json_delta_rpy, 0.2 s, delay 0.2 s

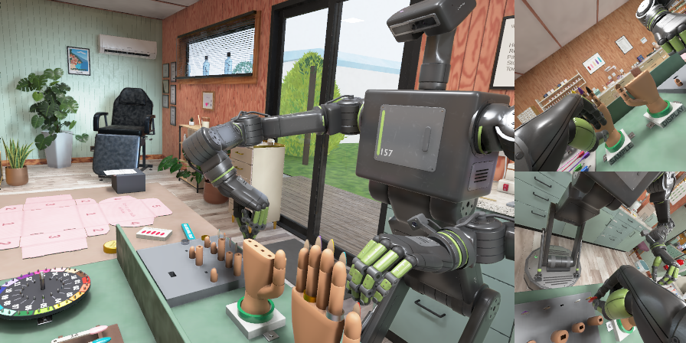R 454 -121 921, -2 2 -100, -75 66 3, 0, tips 15 41 124, 17 52 125, 7 44 67, -10 40 60, -21 40 54. L 452 177 940, 63 -19 -75, -72 21 -66, 8, tips 15 -36 124, 21 -58 125, 4 -58 125, -12 -58 122, -28 -60 109. Camera 858 461 1218, -57 -80 -21, -82 57 6

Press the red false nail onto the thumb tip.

{"right": {"position": {"x": 5.6, "y": 18.8, "z": 11.7}, "rotation": {"roll": 1.0, "pitch": 0.8, "yaw": -14.3}, "middle": {"middle_x": 0.0, "middle_y": 0.0, "middle_z": -1.4}, "ring": {"ring_x": -0.4, "ring_y": 0.8, "ring_z": -1.0}, "little": {"little_x": -0.4, "little_y": 1.0, "little_z": -0.8}}}
